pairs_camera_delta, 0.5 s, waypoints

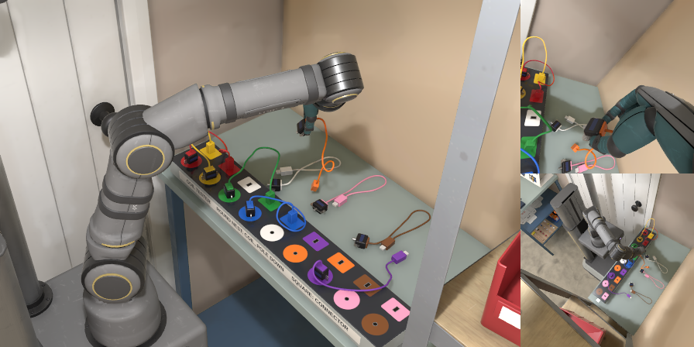R 85 -91 1257, -12 69 71, 2 -71 70, 11, tips 12 22 104, 13 54 105, 6 38 53. Base. Camera 1838, 1 -76 -65

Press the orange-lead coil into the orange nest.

position x=-18 y=+146 z=-38 rotation rx=-0.7 ry=+18.8 rz=-31.6 grip=-11 thumb thumb_x=+1 thumb_y=+15 thumb_z=-5 index index_x=+2 index_y=-14 index_z=-5 middle middle_x=+0 middle_y=+0 middle_z=+0 | base forward=+0 left=+0 turn_left=+0.0
